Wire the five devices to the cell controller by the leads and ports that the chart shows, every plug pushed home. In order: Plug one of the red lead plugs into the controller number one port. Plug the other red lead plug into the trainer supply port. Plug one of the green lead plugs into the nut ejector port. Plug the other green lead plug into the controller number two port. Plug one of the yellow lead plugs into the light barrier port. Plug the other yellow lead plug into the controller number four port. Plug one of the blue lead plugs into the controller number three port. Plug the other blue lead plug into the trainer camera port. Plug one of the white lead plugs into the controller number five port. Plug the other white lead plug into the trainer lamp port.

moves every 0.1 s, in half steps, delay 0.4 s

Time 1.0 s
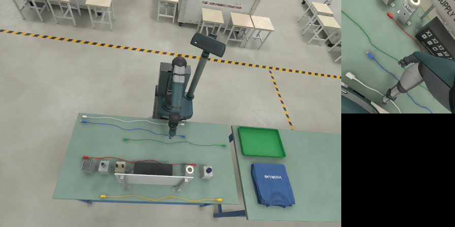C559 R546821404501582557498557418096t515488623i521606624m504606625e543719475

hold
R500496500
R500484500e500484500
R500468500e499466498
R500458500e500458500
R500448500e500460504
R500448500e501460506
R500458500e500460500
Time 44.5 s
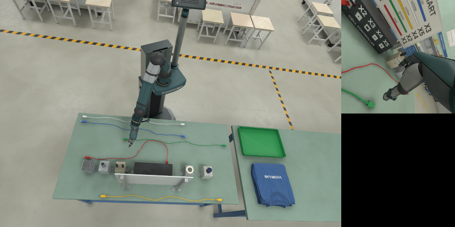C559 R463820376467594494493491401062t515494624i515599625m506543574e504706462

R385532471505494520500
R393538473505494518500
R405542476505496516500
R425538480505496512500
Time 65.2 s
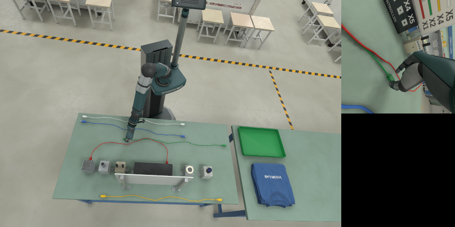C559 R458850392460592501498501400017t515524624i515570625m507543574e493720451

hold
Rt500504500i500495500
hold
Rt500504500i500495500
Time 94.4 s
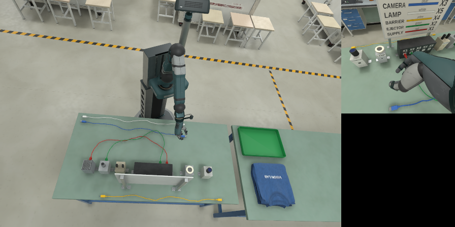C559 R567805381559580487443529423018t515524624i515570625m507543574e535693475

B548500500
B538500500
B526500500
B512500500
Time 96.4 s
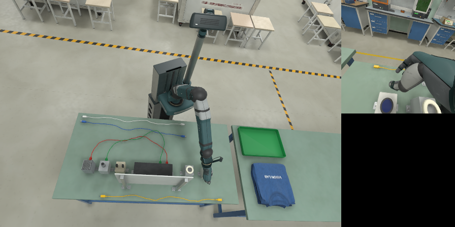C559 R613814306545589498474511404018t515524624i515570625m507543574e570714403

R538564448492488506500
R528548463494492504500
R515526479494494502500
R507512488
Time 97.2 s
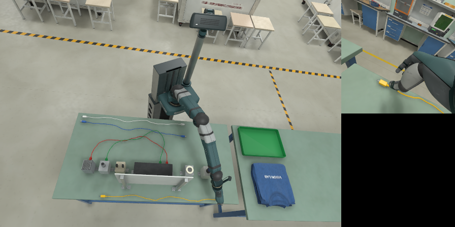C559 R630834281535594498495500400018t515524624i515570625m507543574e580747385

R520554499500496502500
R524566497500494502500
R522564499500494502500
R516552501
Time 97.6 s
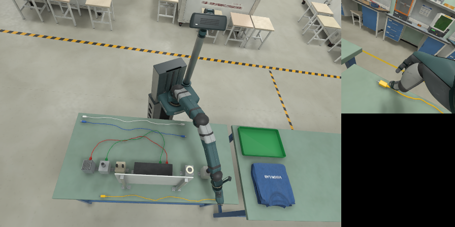C559 R630834281535594498495500400018t515524624i515570625m507543574e580747385

R510540500
R504522500
R500508500
hold
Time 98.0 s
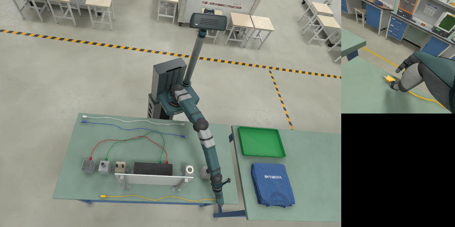C559 R635848281533594500499500400018t515524624i515570625m507543574e583758383

hold
Rt500504500i500496500
hold
Ri500495500
Rt500504500i500501500
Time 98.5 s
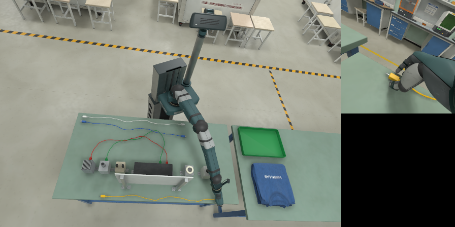C559 R636852281533594500499500400018t515524624i515570625m507543574e584763382

hold
Rt500504500
Rt499504500
Rt499504500
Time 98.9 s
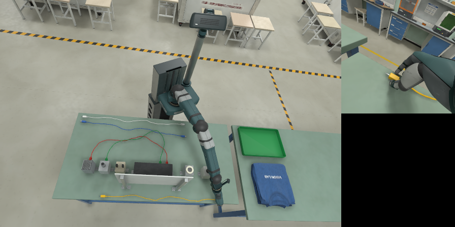C559 R636852281533594500499500400012t516527624i515566625m507543574e584763382

Rt499504500
Rt499504500
Rt499504500
Rt499505500
hold
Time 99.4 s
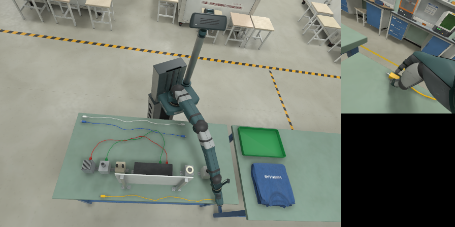C559 R636852281533594500499500400010t516531624i515568625m507543574e584763382

Rt500505500
Rt500505500
Rt500505500
Rt499502499i500499500
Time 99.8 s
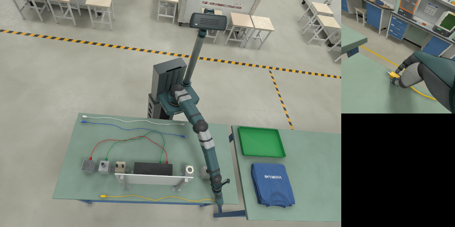C559 R636852281533594500499500400006t516535625i515568625m507543574e584763382

Rt501515494i502485496m500500499
Rt502527487i504473490m500500497
Rt503529485i505470488
Rt501521490i503477492m500500497
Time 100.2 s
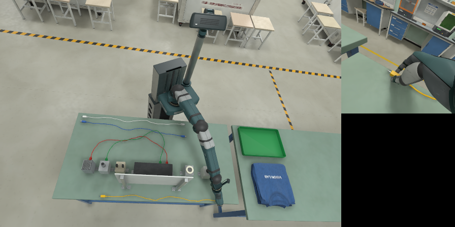C559 R636852281533594500499500400002t516539625i515568625m507543574e584763382

Rt501514495i503484496m500500497
R500488500m500500497
R500464500m500500497
R500442500t501515494m500500497
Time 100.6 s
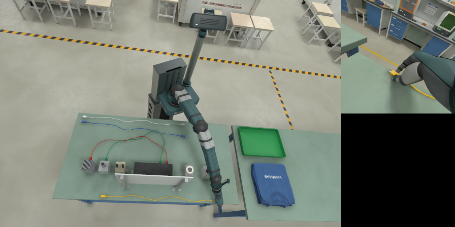C559 R636852281533594500499500400000t516542624i515566625m507543571e584763382

R500434500
R500436500i502485495m500500497
R500442500
R500458502
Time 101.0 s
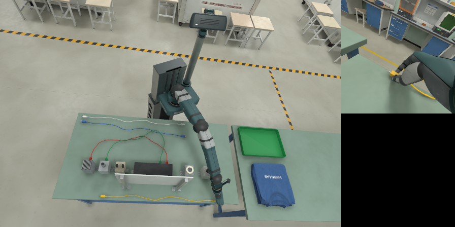C559 R636847281534594500499500400000t516541624i516566625m507543567e584758383

R500482500m500501499
hold
hold
hold
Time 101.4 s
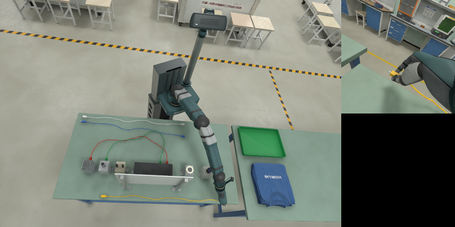C559 R636835281534594499499500400000t516541624i516566625m507543564e583751384

hold
hold
hold
hold
hold
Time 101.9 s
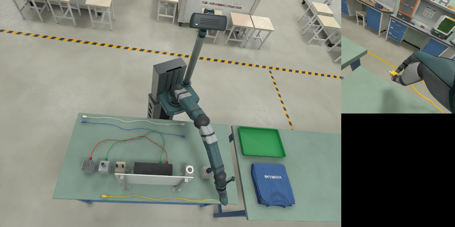C559 R636833281533594500499500400000t516541624i515566625m507544563e583750385

R500466502496504494500
R502428504493510488500
R502396508489512481500t502517493i502483494m500501499
R502380508487514477500t502515494i502485495
R502372506487516475500
R502372506487514473500
R502370506487514473500
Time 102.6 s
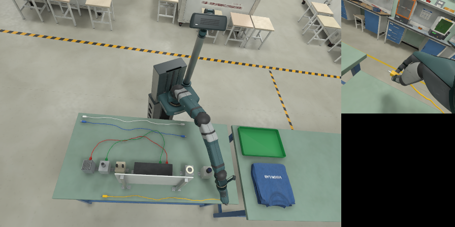C559 R636825281538592496495497400000t516541624i515566625m507544563e582744387

R504370508487512473500
R504372508487512471500
R504372508487510471500
R504372508485510469500
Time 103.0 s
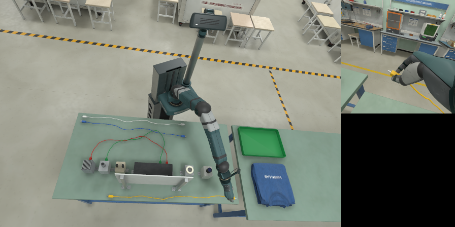C559 R637797282553583481483489402000t516542624i515566625m507545563e578726396

R504376510485508467500
R503380512487508469500
R503388514487506469500
R505392514487504467500
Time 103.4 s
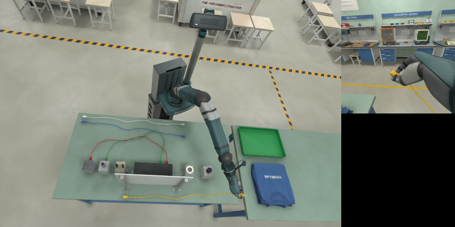C559 R638764284569565467470484406000t516542624i515566625m507545563e574712407

R505392514487504467500
R505390516485502467500
R505392518486500465500
R505394518488500465500t502516494i503483495
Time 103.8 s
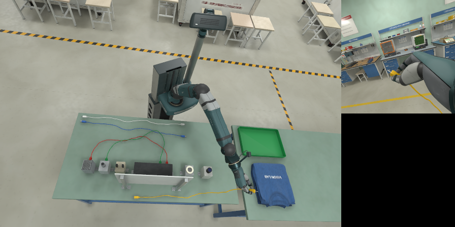C559 R639741286578546458462483409000t516541624i515566625m507545563e572707413

R505394516488498465500t502514494i502484495
R505398514487498467500t502516494i502483495
R503404512487496471500t502520491i503479493
R504420510489496477500t503523489i504476491
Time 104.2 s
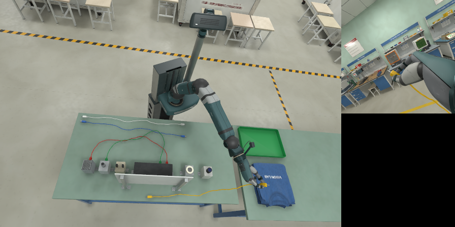C559 R640712290587517453455486412000t516542624i515566625m507545563e570703419

R502436506491498484500t504526487i505473489
R502448502492498490500t503525488i505474490
R500452502494498494500t502517493i503481494m500500499
R500452502494500494500t501513495i501484495
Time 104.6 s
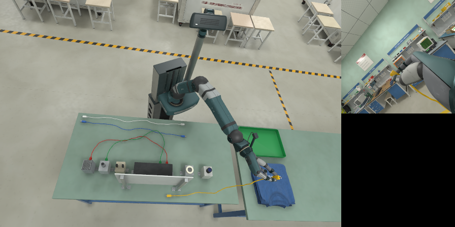C559 R641692292589495454454488412000t516541624i515566625m507545563e570702421

R500452502492500496500
R500452500492500496500m500500501
R498454498494500496500
R494454500494500496500
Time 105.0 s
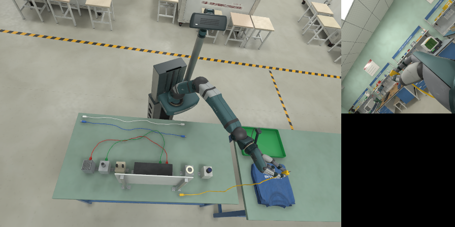C559 R642679293589485456454487412000t516542624i518566625m507545562e570702420

R488452499492502498500
R474454501494504498500
R460460500494506498500
R442466503496508498500
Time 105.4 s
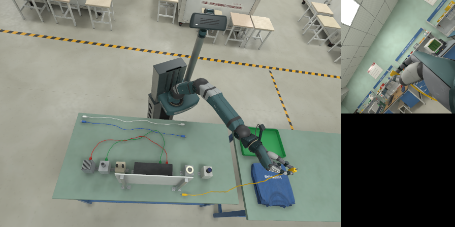C559 R642667294588479458454484413000t516541624i515566625m507545563e571704417

R428474503496510498500
R422480504498512498500
R422482502498512498500
R422482502498512500500
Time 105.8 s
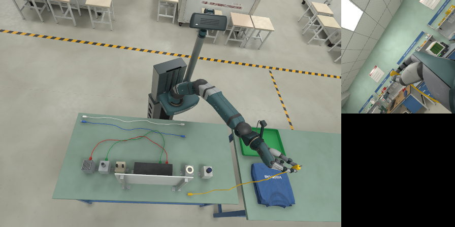C559 R637658294587476456452481415000t516541624i515566625m507545563e570704417

R424480505498512500500
R428470509496512498500
R435460511492510498500
R451452516490508498500
